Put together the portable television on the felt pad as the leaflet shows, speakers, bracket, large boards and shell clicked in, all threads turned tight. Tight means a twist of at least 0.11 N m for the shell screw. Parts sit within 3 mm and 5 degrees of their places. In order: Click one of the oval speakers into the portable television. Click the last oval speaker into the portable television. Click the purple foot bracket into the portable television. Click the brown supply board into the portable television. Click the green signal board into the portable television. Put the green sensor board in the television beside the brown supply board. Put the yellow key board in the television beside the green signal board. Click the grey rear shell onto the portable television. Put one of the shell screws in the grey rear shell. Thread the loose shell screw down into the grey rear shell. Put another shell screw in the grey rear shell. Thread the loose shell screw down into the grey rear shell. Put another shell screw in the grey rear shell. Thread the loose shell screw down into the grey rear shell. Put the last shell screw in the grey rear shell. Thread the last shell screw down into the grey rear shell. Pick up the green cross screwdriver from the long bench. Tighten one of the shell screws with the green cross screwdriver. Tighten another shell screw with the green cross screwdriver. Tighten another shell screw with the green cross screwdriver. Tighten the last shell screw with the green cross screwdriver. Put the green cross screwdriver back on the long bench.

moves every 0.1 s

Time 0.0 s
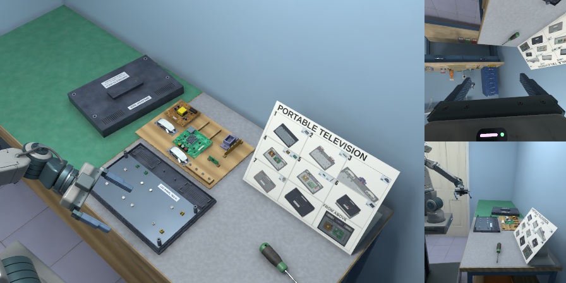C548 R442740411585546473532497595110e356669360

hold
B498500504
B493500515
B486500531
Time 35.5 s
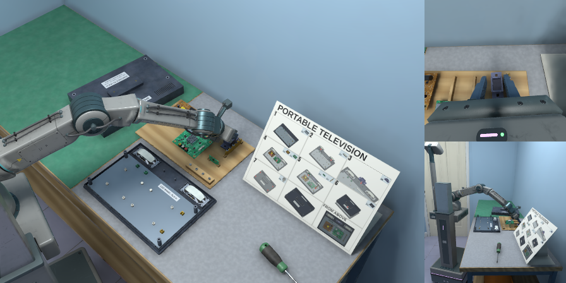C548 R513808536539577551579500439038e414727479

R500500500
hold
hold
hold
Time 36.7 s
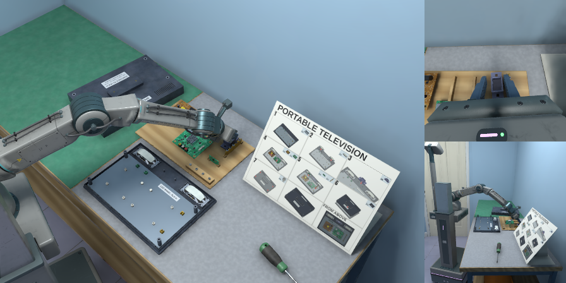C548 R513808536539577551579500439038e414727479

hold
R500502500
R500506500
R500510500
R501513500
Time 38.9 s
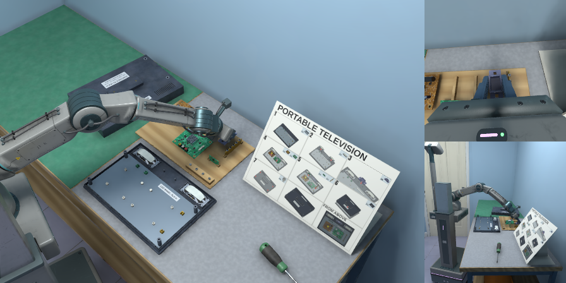C548 R511806535540578548575502434029e413725480

R470479476495526510500
R460482468493535511500
R454486462493542511500
R451492460493546508500
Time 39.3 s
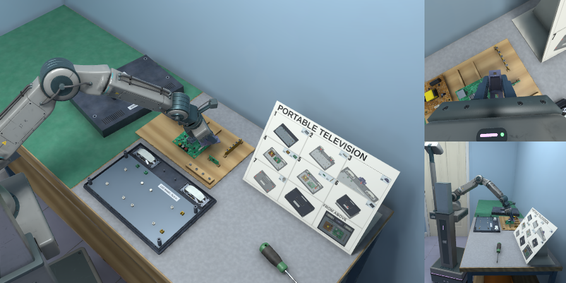C548 R495800521545587519533504406029e396707492

R450496458493548503500
R450500459493548498500e437508563
R451504460494546494500e439524563
R454506463494543491500
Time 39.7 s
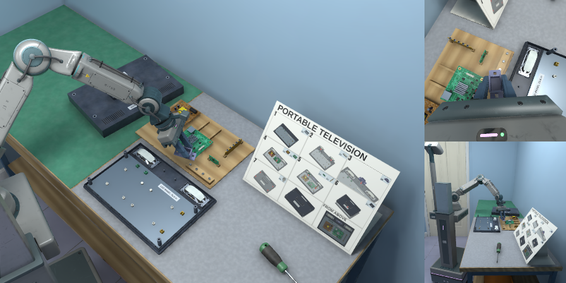C548 R475800505548586482469497405029e371708515

R458509466495538488500
R467509473495530488500
R477507481497521491500
R487504489498513494500
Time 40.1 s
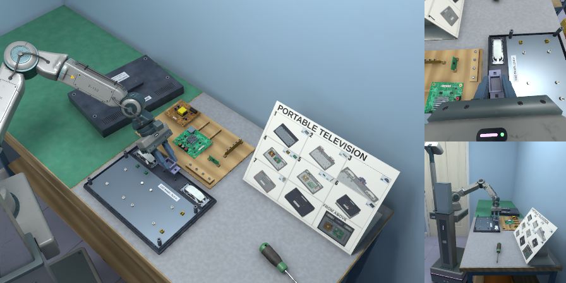C548 R462803495548578459435500424029e355723531

R494502494
hold
hold
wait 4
R501505500
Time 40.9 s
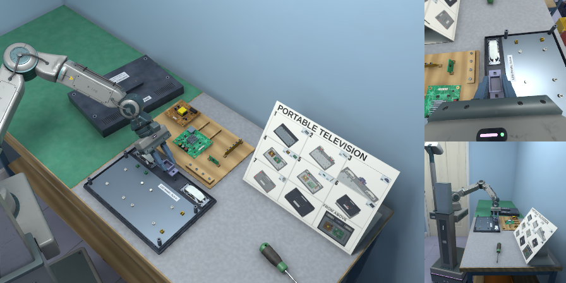C548 R462804494548577457433500425029e353726533

R502511499
R502517499
R502519499
R502517499
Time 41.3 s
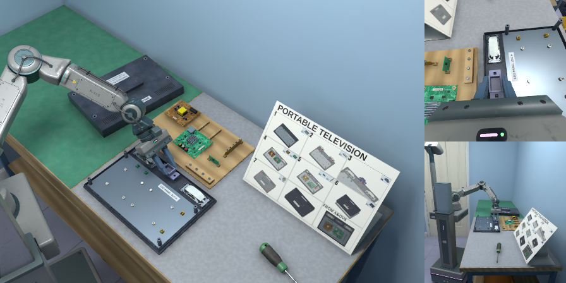C548 R462810494548577457433500425029e355729534

R501514499
R500512499
R501513499
R501511499
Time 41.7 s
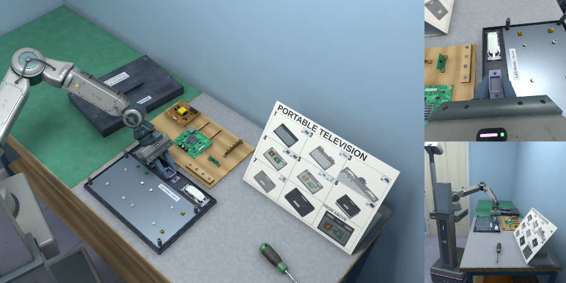C548 R463814494548576457433500425029e357731534

R502513499
hold
hold
R501510500500500501500
R500506500
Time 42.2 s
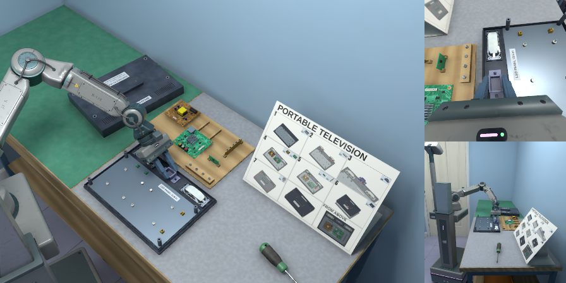C548 R463814494548576457433500425029e357732534

R500502500
R500499501
R500498500
hold
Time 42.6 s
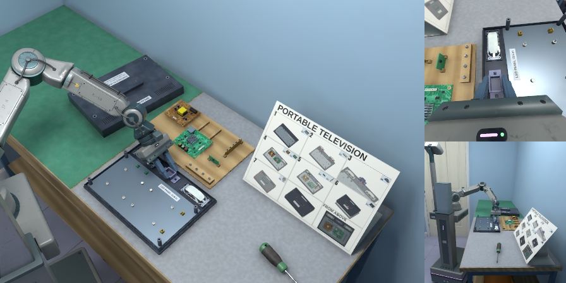C548 R463814494548576457433500425029e356731534

hold
R499497500
hold
hold
R500500500500500500500
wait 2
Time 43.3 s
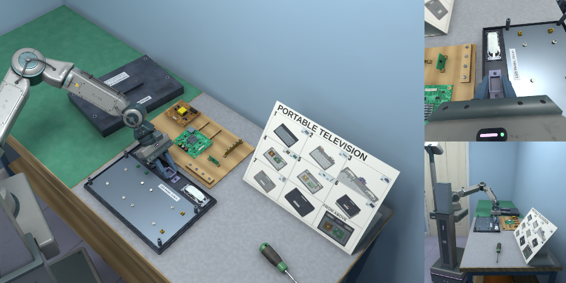C548 R463814494548576457433500425029e356731534

hold
R500500500
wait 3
R500500500500500500510
R500500500500500500506
hold
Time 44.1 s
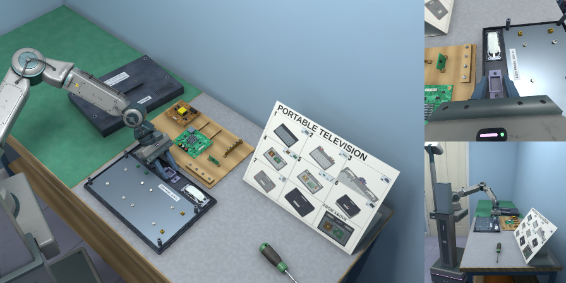C548 R463814494548576457433500425035e356731534

hold
R500499500
R499495500
R499491501
R499486500
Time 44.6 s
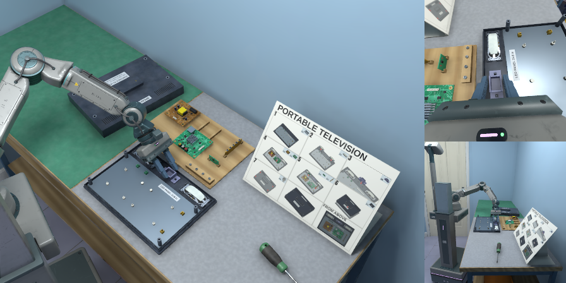C548 R463812494548576457433500425035e356730534

R500483502501499501500
R501482507504495501500
R502483516509489500505
R503487526514481499500e508440466
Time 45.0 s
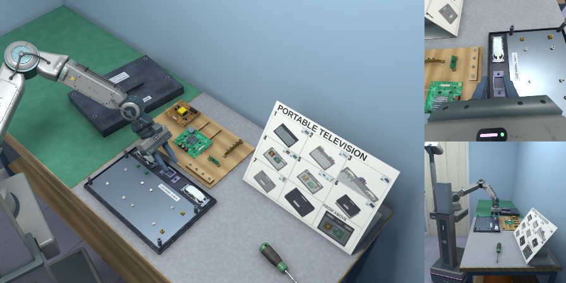C548 R463805497550579465439504421037e355720530

R504489535518476499500
R504490534516477497500
R504491528513481496500
R502494523510484496500
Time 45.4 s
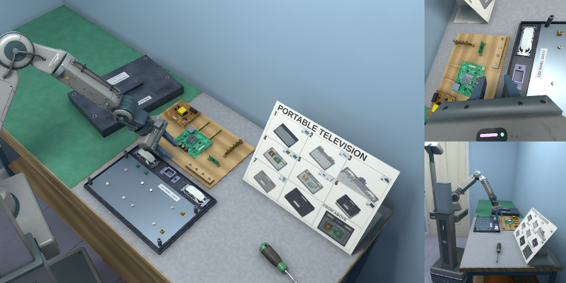C548 R464801510559581499466524409040e365694506

R502494522509486495500
R502493522509486495500e535482436
R502492531508481493500e534492443
R503492546505473490500
